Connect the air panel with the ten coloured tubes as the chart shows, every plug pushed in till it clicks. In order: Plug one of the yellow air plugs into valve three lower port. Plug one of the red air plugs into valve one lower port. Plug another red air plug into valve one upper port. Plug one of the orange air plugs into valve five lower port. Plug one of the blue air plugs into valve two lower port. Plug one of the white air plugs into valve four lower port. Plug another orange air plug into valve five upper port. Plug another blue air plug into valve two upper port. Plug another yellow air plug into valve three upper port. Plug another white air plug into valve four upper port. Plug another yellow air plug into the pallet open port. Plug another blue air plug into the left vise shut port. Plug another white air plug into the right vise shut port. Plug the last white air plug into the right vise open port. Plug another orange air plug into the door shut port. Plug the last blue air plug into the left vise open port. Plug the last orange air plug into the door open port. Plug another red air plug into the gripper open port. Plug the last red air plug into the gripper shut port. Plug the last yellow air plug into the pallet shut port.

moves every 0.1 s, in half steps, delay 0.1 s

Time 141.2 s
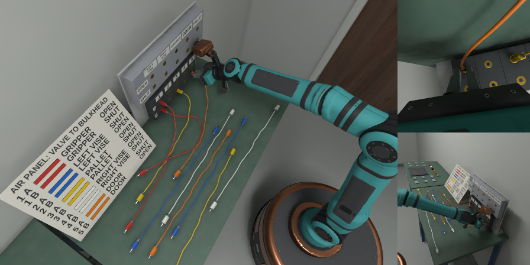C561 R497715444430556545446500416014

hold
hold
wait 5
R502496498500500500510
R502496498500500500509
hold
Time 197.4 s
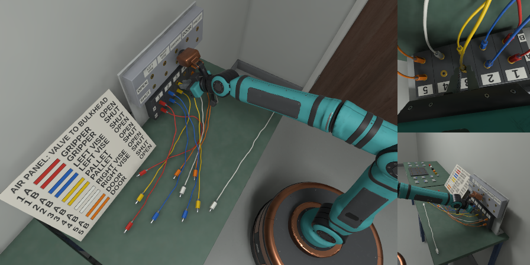C561 R483702418430556544447500415014

R495496503
R490496506
R486496509
R483496511
R481498512
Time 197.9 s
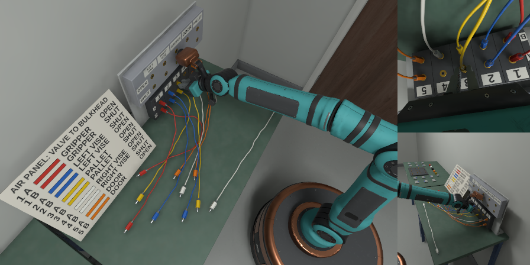C561 R482702418430557544447500415014

R481498510
hold
hold
R493498505
R498498502
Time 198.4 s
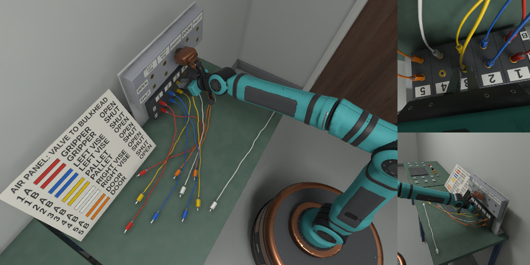C561 R481702419431557544447500415014

hold
R498498502
R498496502
hold
hold
R502496498500500500500
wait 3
R502496498500500500510
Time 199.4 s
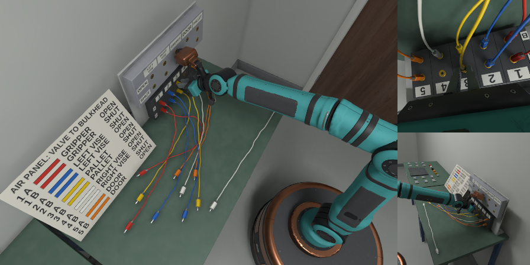C561 R481702419430556544447500415014

R502496498500500500509
hold
hold
R502492498502500502500
R507480495
R523468491500504502500
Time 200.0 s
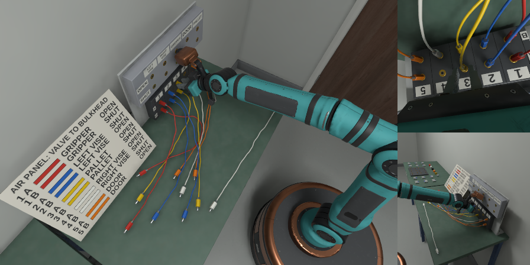C561 R481702419430556544447500415023

R549464482498514498500
R573472477497526497500
R587482474497534495500
R593494477495538495500
R601500479495544495500
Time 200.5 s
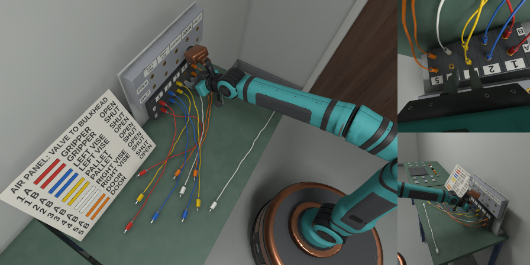C561 R495696414439558554434500425023

R614504475493550494500
R625506472495556495500
R633510470495562495500
R640514469495568495500
R640518469497570497500
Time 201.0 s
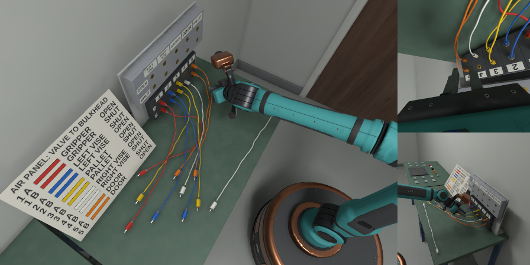C561 R522698408467562571409499458023

R640518469497572497500
R639520471498572498500
R637520470499572496500
R635524470499572496500
R635524472499572496500
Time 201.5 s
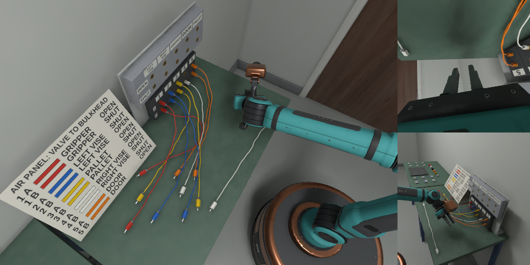C561 R553702402509563577401499512023

R629526479501568496500
R624528486501562496500
R605530498498550498500
R586528508498538498500
R558524515498522498500
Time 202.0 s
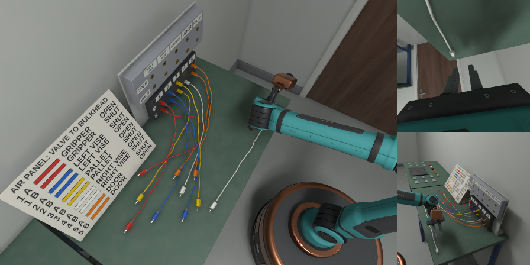C561 R580709399543563565417499556023

R538518514498512498500
R520510511
hold
hold
hold
